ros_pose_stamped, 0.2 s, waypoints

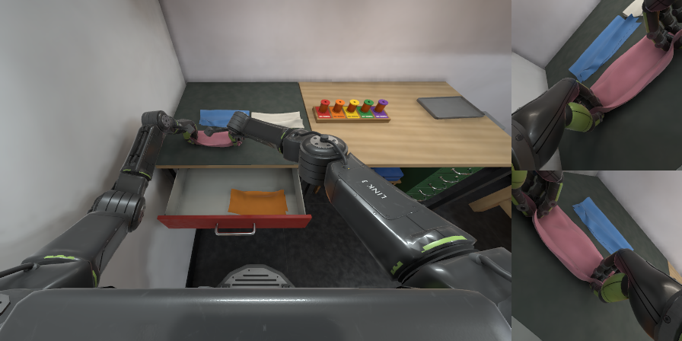R 650 93 837, 4 0 -100, 97 25 4, 0, tips 16 42 122, 21 57 124, 4 58 124, -12 54 122, -28 55 109. L 662 278 837, 3 -1 -100, -97 25 -4, 0, tips 16 -43 122, 21 -57 125, 4 -56 125, -12 -53 122, -28 -55 109. Base. Head 0 54. Camera 98 2 1406, 58 0 -81, 0 -100 0
right_pose: {position: {x: 0.6502, y: 0.0933, z: 0.8372}, orientation: {x: 0.614, y: 0.789, z: 0.013, w: 0.014}}
right_gripper: {position: 0.0000}
right_thumb: {thumb_x: 0.0155, thumb_y: 0.0423, thumb_z: 0.1224}
right_index: {index_x: 0.0208, index_y: 0.0566, index_z: 0.1243}
right_middle: {middle_x: 0.0042, middle_y: 0.0580, middle_z: 0.1243}
right_ring: {ring_x: -0.0124, ring_y: 0.0535, ring_z: 0.1218}
right_little: {little_x: -0.0280, little_y: 0.0554, little_z: 0.1094}
left_pose: {position: {x: 0.6622, y: 0.2785, z: 0.8368}, orientation: {x: -0.612, y: 0.790, z: -0.015, w: 0.010}}
left_gripper: {position: 0.0000}
left_thumb: {thumb_x: 0.0156, thumb_y: -0.0426, thumb_z: 0.1223}
left_index: {index_x: 0.0208, index_y: -0.0566, index_z: 0.1248}
left_middle: {middle_x: 0.0036, middle_y: -0.0563, middle_z: 0.1245}
left_ring: {ring_x: -0.0122, ring_y: -0.0530, ring_z: 0.1219}
left_little: {little_x: -0.0277, little_y: -0.0547, little_z: 0.1090}
base: {forward: 0.0000, left: 0.0000, turn_left: 0.000}
head: {pan: 0.001, tilt: 0.949}

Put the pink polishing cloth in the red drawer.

right_pose: {position: {x: 0.6503, y: 0.0929, z: 0.8385}, orientation: {x: 0.614, y: 0.789, z: 0.018, w: 0.014}}
right_thumb: {thumb_x: 0.0165, thumb_y: 0.0496, thumb_z: 0.1198}
right_index: {index_x: 0.0205, index_y: 0.0514, index_z: 0.1223}
right_middle: {middle_x: 0.0042, middle_y: 0.0568, middle_z: 0.1241}
right_ring: {ring_x: -0.0124, ring_y: 0.0534, ring_z: 0.1218}
right_little: {little_x: -0.0279, little_y: 0.0554, little_z: 0.1094}
left_pose: {position: {x: 0.6626, y: 0.2785, z: 0.8381}, orientation: {x: -0.612, y: 0.790, z: -0.018, w: 0.013}}
left_thumb: {thumb_x: 0.0160, thumb_y: -0.0506, thumb_z: 0.1193}
left_index: {index_x: 0.0207, index_y: -0.0509, index_z: 0.1229}
left_middle: {middle_x: 0.0038, middle_y: -0.0547, middle_z: 0.1238}
left_ring: {ring_x: -0.0122, ring_y: -0.0529, ring_z: 0.1219}
left_little: {little_x: -0.0280, little_y: -0.0551, little_z: 0.1090}
base: {forward: 0.0001, left: 0.0000, turn_left: 0.000}
